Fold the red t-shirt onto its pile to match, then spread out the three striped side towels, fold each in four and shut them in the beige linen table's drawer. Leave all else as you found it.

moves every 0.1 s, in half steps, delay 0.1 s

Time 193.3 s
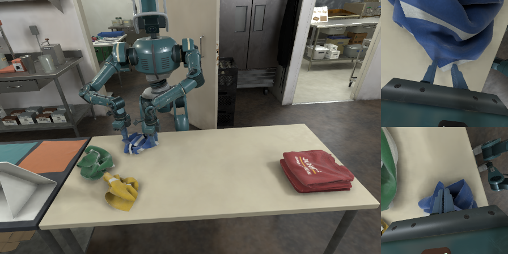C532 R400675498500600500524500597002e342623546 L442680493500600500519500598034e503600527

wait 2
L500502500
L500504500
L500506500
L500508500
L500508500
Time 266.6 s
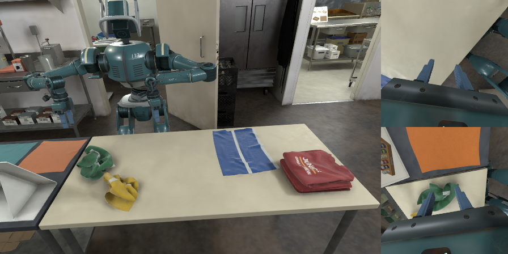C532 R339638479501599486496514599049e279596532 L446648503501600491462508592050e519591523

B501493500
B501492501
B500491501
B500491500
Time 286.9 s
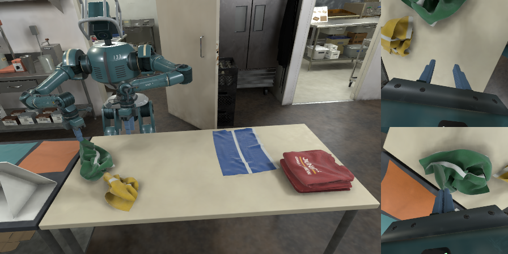C532 R356651466500600500586500449002e290609501 L418645469495598482511518598044e487590513

R490490515500464500500 L484504482496504501500
R490490515500464500500e483486504 L484504482496504500500
R490492515500464500500 L486502482498504500500
R488492513500464500500 L486502480498504500500
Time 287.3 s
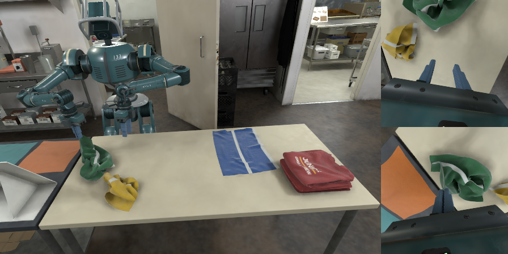C532 R353649469501600500597499477002e287606502 L415646465495598480514520597044e484590511

R490492513500464500500 L484504482496504501500
R490492513500464500500 L484504482
R490492513502464502500 L486502482498504500500
R490492513502464502500 L484502480496504500500
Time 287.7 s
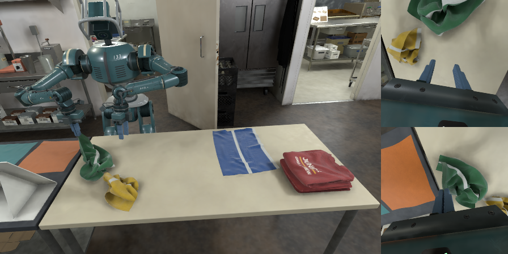C532 R351647472500600500600500504002e284605503 L411647461494597478517523596044e481591508

R490494513500464500500 L484502480
R490494513500464500500 L486502482498504500500
R491494511500464500500 L486502482496504500500
R493494511500464500500 L486502482496504501500
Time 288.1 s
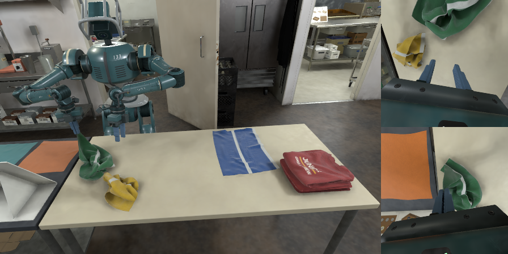C532 R350646474500600500596500528002e281604504 L409647457493597476519525595044e478592506

R493496511500464500500 L484502482
R491498511500464500500 L484502482498504500500
R491498511500466500500 L486502482496504500500
R493498509500472500500 L490502485
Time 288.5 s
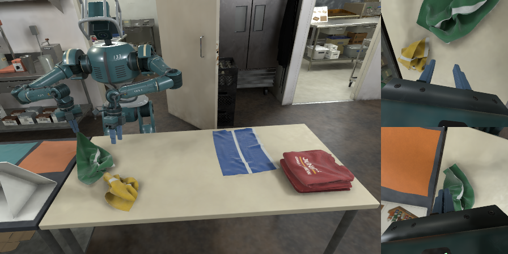C532 R347645477501600500584499554002e279603506 L405648453492596474521527594044e474592504

R495500505500480502500 L491502491498502500500
R498500502500488502500 L495500495
R500500500500496500500
hold
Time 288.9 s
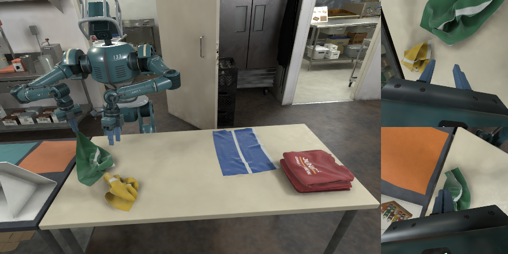C532 R347645477500600500580500561002e278603506 L404648452492596474522527594044e473592504

hold
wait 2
R501508510500502500500 L496504500502502498503
R500516520500504500500 L490506499504504499504
R498524530500506500500e489508511 L484508500506508497500
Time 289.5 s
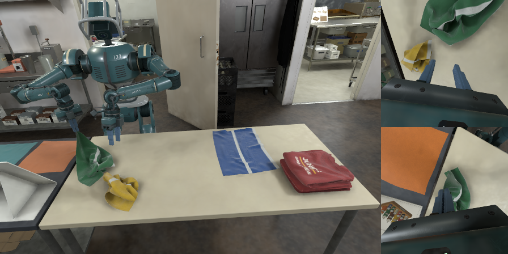C532 R347647479500600500581500559002e278604507 L403648452493597475523526594048e472592503

R501528538500506500500e489508511 L480510500509510495500
R503530545502508500500 L478512501511510495500
R502530547502508500500 L478512499511508495500
R502526549500506500500 L478512499511508495500
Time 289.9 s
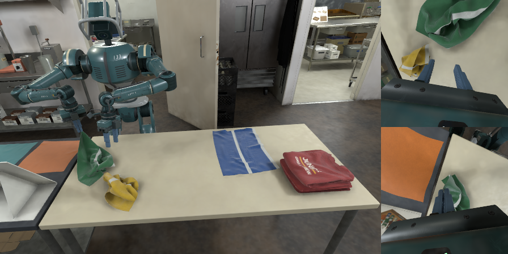C532 R347653488500600500584500555002e276607509 L399651452494598483531518593048e466593500

R504522549500506500500 L480510500509510495500
R506520549500508500500 L480510502508510497500
R508520551502506500500 L480510502510508497500
R510518552502506500500 L482510502511506495500
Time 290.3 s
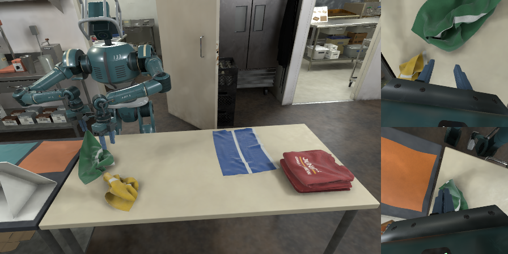C532 R348657498500600500586500551002e275610511 L395653452496599489537511592048e459594498

R510516552500506500500 L481508504509506495500
R512514552500506500500 L483508504508508497500
R512512550500506498500 L483508504508506497500
R509508539 L488506503506504497500
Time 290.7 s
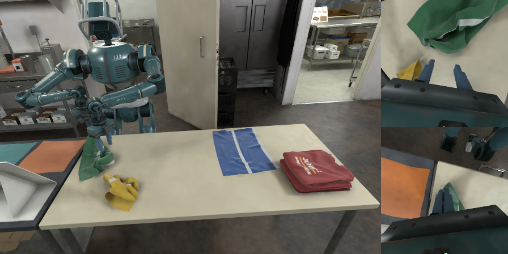C532 R351661510500600500589500546002e276614512 L391655452499600497542503591048e453595496

R506506529500502500500 L490504501504504499500
R504502517 L496502500
hold
L500500500500500500500
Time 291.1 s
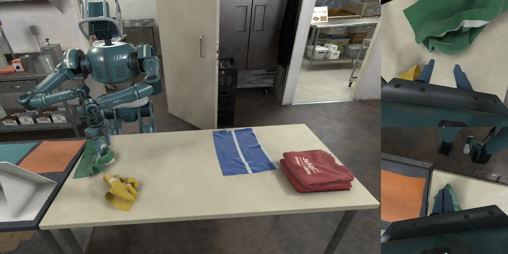C532 R352661514500600500589500546002e277616512 L389655453500600499544501590048e451595496

R500500498
hold
hold
hold
R503486492498496500500 L512496503500498502500e516490502
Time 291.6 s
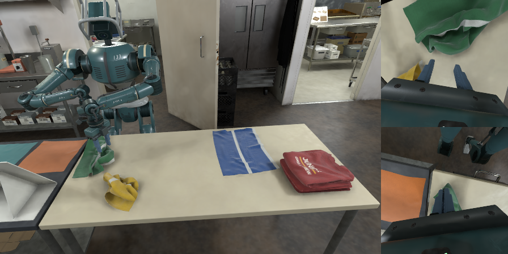C532 R352661514500600500589500545002e277616512 L389655453500600499544501590048e450595496

R506472485498490500500 L525490507501496504500
R509454475496484501500 L539484511501494508500
R510442467494480501500e514462471 L546482516501492512500
R513434463492478501500e512438465 L550480518500490514500
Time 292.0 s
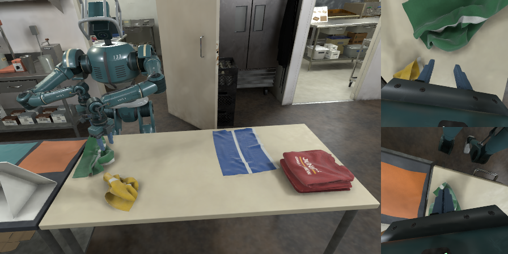C532 R354652509500600497584501555002e279611508 L397652455494600499540503592048e461594498

R513434461490478501500e510434469 L548480516500490514500
R513434461490476503500e511438473 L544484516502492514500
R515436464490476503500e515432476 L538488515502492514500
R515434464488476503500e517436480 L535488514502490514500
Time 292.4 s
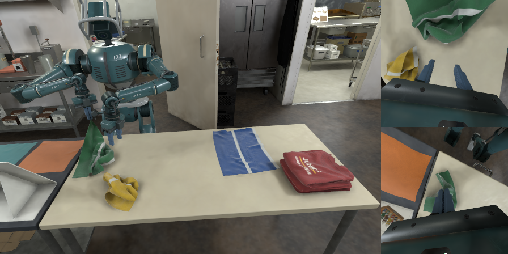C532 R357638501500599490573507568002e282596502 L406649458483599499533506594048e475594505

R515434464488476503500e514438486 L532490516502490514500
R515434464486476502500e513432490 L531492514502492516500
R517434462483476504500e513438492 L528494516502492516500
R517436462483476506500e515442494 L528496516502490516500
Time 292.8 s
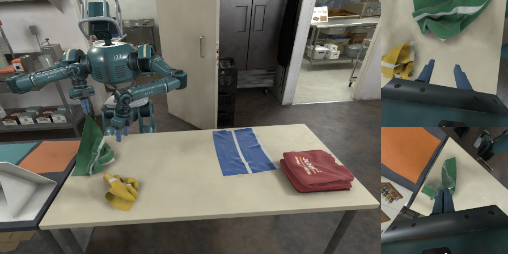C532 R359626494501598481561515578002e285582499 L412647461473596499526508596048e485595512

R517434462483476506500e516436498 L527496513504490517500
R517432462481476506500e516442500 L525494513504490519500
R519434462479476507500e516450500 L522496515504492521500
R519434462479476509500e520460498 L520498515504492521500
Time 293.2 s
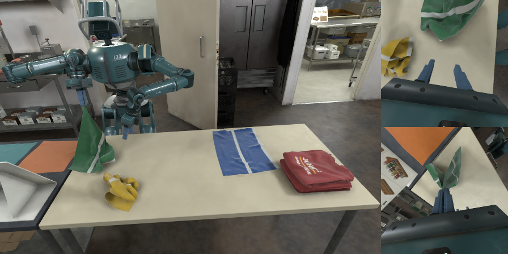C532 R363611486501595468545528585002e289570499 L418646465461592498518509598048e493597520

R519432462479476509500e520460500 L517496512504490521500
R521432464479478509500e515446508 L511498511505490521500
R520432466479478509500e516438514 L507500511505492523500
R520430468478480511500 L505500509505492527500
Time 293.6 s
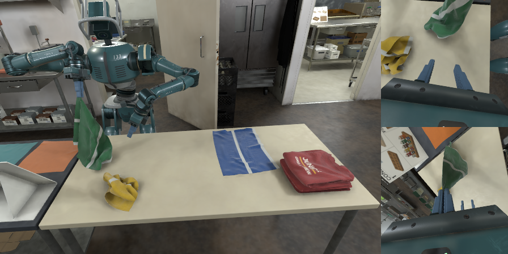C532 R367597478501589454528544585002e293559500 L421645467447585498510508599048e498599527

R520430470478480511500 L501500508507490529500
R522430470476482511500 L497500508508490529500
R522430472476484511500 L493500507506492531500
R521430474478484511500 L491500507506494533500
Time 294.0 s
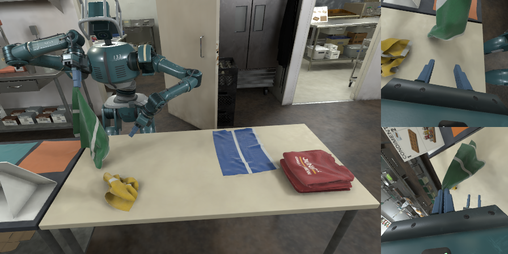C532 R372580470502579439509561579002e298552502 L421645469428570498501505600048e501603533

R521434476480484512500 L491500507506494533500
R516448482483488508500 L491500505507494527500
R512464487487494506500 L494502501506496519500
R505482493494496503500 L496500501503498510500
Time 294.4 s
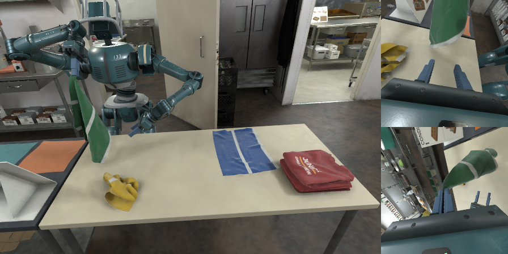C532 R376569466502571430498570571002e301547503 L419645470416554497497500600048e502607536

hold
R500500500
L498500500
hold
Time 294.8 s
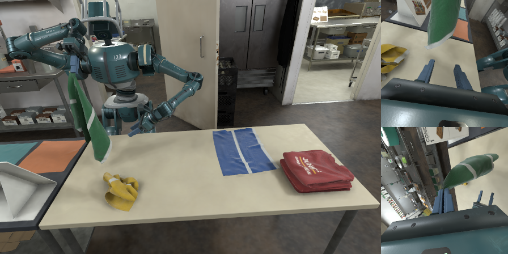C532 R376568466503571429497571571002e302546503 L419645470415553497496500600048e502608537

R500500500
hold
hold
hold
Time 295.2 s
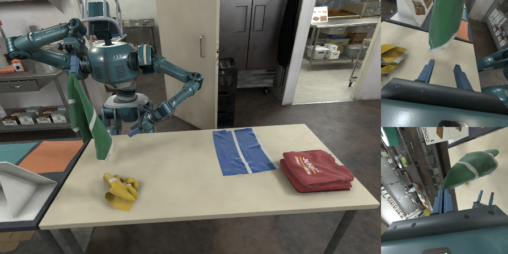C532 R376568466503571429497571571002e302546503 L419645470415553497496500600048e502608536

hold
hold
hold
hold
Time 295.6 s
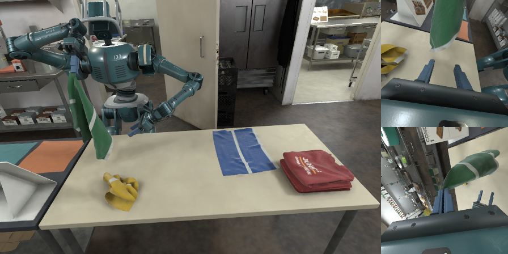C532 R376568466503571430497571571002e302546503 L419645470415553497496500600048e502608536

hold
hold
hold
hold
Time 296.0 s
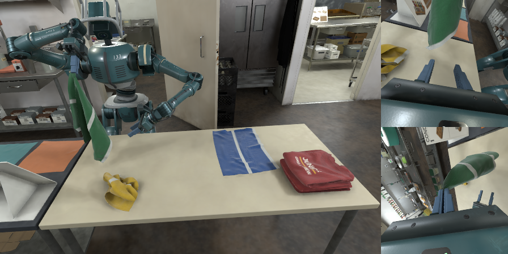C532 R376568466503571430497571571002e302546503 L419645470415553497496500600048e502608536

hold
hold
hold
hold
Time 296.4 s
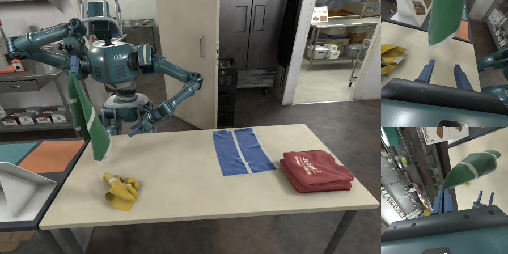C532 R376568466503571429497571571002e302546503 L419645470415553497496500600048e502608536

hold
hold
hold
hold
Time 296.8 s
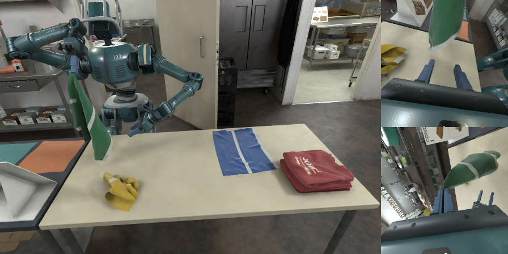C532 R376568466503571429497571571002e302546503 L419645470415553497496500600048e502608536

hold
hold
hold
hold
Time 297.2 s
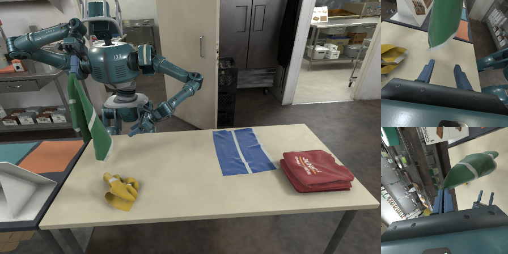C532 R376568466503571430497571571002e302546503 L419645470415553497496500600048e502608536

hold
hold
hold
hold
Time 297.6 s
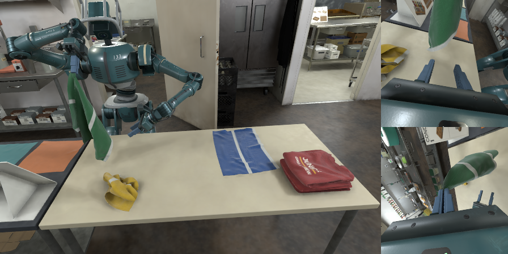C532 R376568466503571430497571571002e302546503 L419645470415553497496500600048e502608536

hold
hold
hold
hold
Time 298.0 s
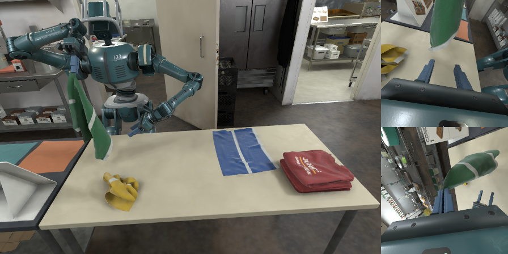C532 R376568466503571429497571571002e302546503 L419645470415553497496500600048e502608536

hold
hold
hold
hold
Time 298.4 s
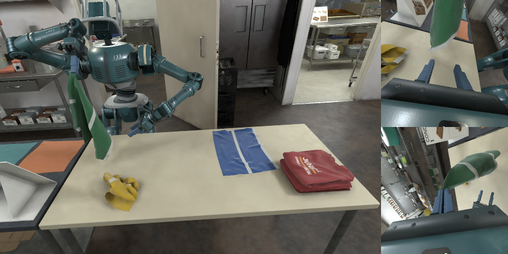C532 R376568466503571430497571571002e302546503 L419645470415553497496500600048e502608536

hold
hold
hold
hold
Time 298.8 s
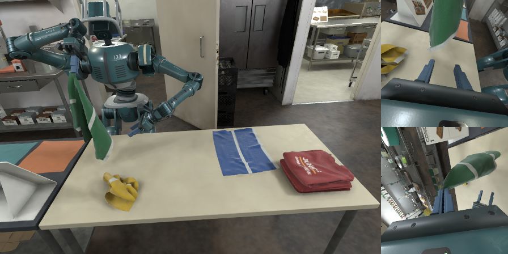C532 R376568466503571430497571571002e302546503 L419645470415553497496500600048e502608536

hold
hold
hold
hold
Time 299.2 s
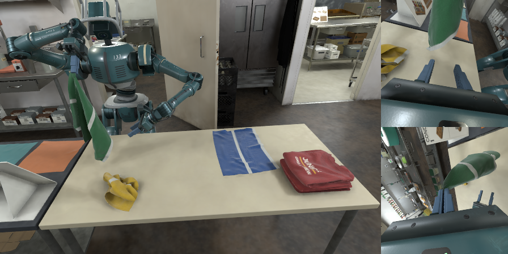C532 R376568466503571430497571571002e302546503 L419645470415553497496500600048e502608536

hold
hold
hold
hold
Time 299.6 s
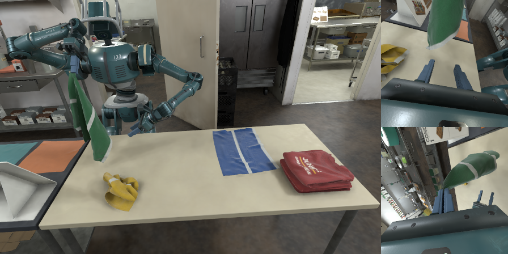C532 R376568466503571430497571571002e302546503 L419645470415553497496500600048e502608536

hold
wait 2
R498500500500494500500 L500498502
R498500500500488500500 L500496502
R496500500500482498500 L500494504500498500500
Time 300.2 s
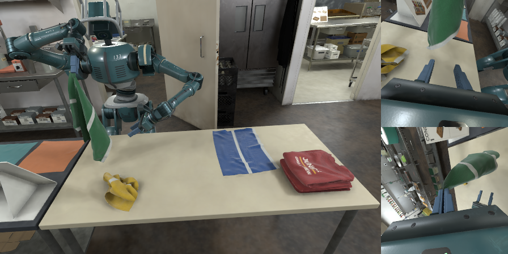C532 R376568466506571430494571571002e300547503 L419645470415553497496500600048e502608537

R494498501500476498500 L499492508500496500500
R494498501500472500500 L501492508500496500500
R494500499500472500500e463516508 L501492508500496500500
R496500500500472500500 L499492508500496500500
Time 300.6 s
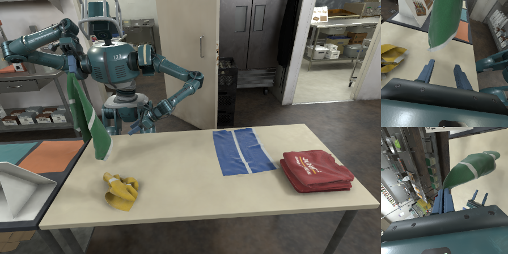C532 R375568466521571433480570568002e292551504 L419643472415553494493500600048e503606539

R496500501500472500500 L499492508500496500497
R496500501500474500500 L499494508500496500497
R496500500500474500500 L501494506500496500500
R498500500500472500500 L499492508500496500500
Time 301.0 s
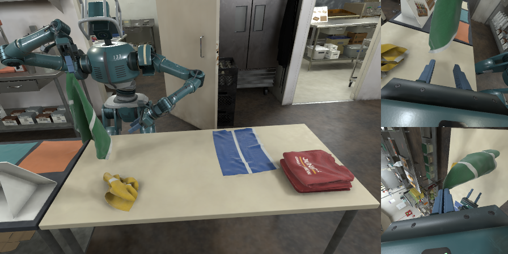C532 R374568466533571438468571563002e286556505 L418642474416553492490500600045e505605541

R498500500498472500500 L499490508500496502500
R498500500498474502500 L499492508500496502500
R500500500498474502500 L501492508500496500500
R500500500498474500500 L501492508500496500500
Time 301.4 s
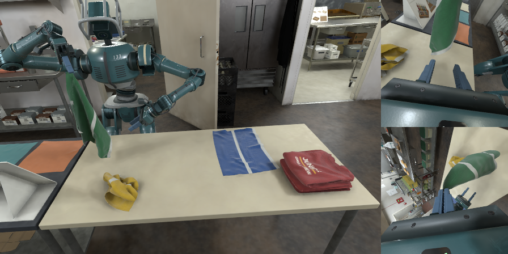C532 R374568466546570446454571553002e282561506 L418640476416553489487500599045e506604543

R500500500498474500500 L499492506500494500497
R500500500500472500500 L499492508500494500500
R500500498500472500500 L499492508500496500500
R500500498500474498500 L501492508500496500500
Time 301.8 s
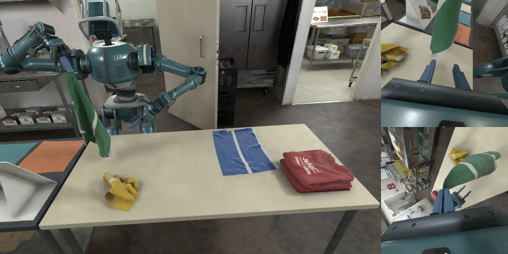C532 R374568466556570456445572543002e279565506 L418638477416553486483500599042e507602545

R500500500500474498500 L501492506500494500500
R500500500500472498500 L499492506500494500500
R500500500500472500500 L499492508500494500500
R500500500500474500500 L501492508500494500497
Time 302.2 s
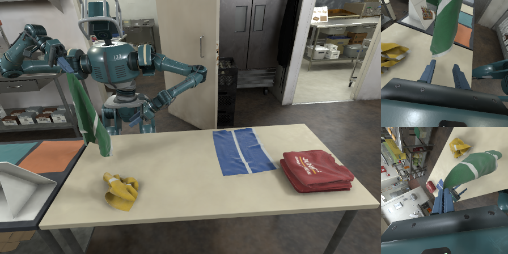C532 R374568466564570467439572533002e278570505 L418637479417553482479500598042e509601548

R500498500500474502500e502508496 L501492508500494500500
R500500500500474504500 L499492508500496500500
R500500500500474504500 L499492508500494500500
R500500500500474504500 L499492508500494500500
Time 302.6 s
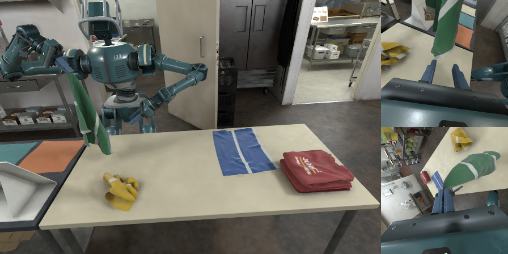C532 R374568466568571481431571518002e280571504 L418635481418553478474500597039e510599550

R500500500500472504500 L499492508500494500500
R500500500500472504500 L499492508500494500500
R500502500500474504500 L501494508500494500500
R502500500500474502500 L501492508500494502500
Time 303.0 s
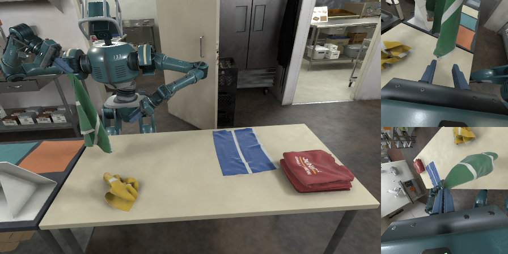C532 R374568466569573495427569503002e284572501 L418633482419553475470500595039e511597553

R500500500500474500500 L501492508500494500500
R500500500500472500500 L499492506500494500500
R500500500502472500500e521496491 L499494506500494500500
R502500500502474498500 L499494508500494500500
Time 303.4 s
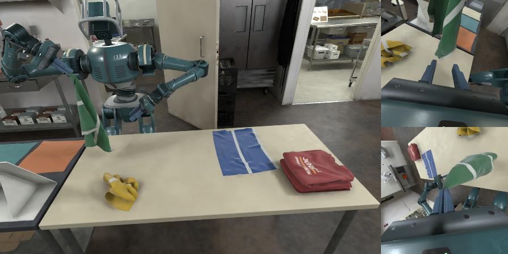C532 R374568466568572508428569490002e288573498 L418632484420553471466500594039e511596555

R500500500500474496500 L499492508498494500500
R500500500500478496500 L499492506500496500500
R500500498502486498500 L500496504500496500500
R500500500502492500500
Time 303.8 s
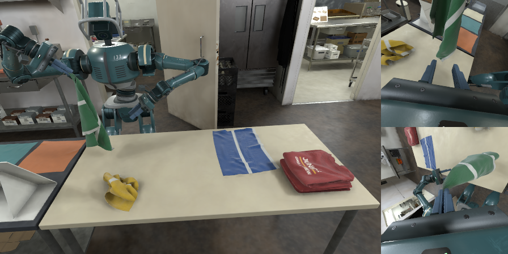C532 R374568466568571520432571480002e292573497 L418630485421553468463500593039e512594557

hold
hold
hold
hold
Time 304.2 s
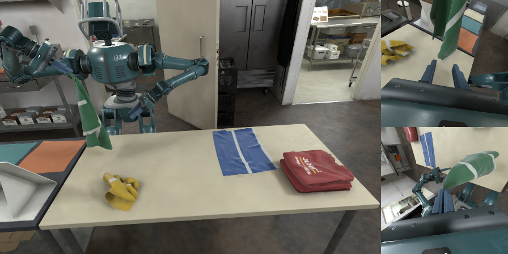C532 R374568466568571521432571479002e293573496 L418630485421553468462500593039e512594557

hold
hold
hold
hold
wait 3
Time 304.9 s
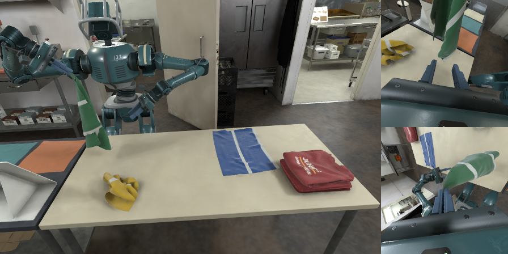C532 R374568466568571521432571480002e293573496 L418630485421553468462500593039e512594557

hold
hold
hold
hold
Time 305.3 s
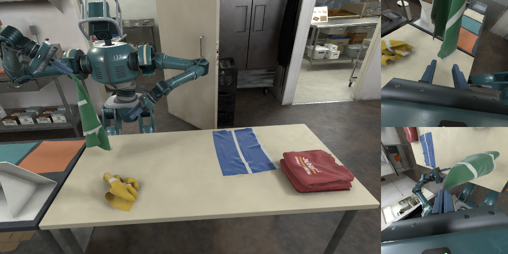C532 R374568466568571521432571480002e293573496 L418630485421553468462500593039e512594557

hold
hold
hold
hold
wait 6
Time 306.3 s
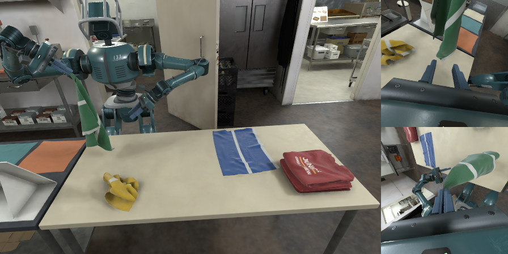C532 R374568466568571521432571480002e293573496 L418630485421553468462500593039e512594557

hold
hold
hold
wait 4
L499494488500504504503
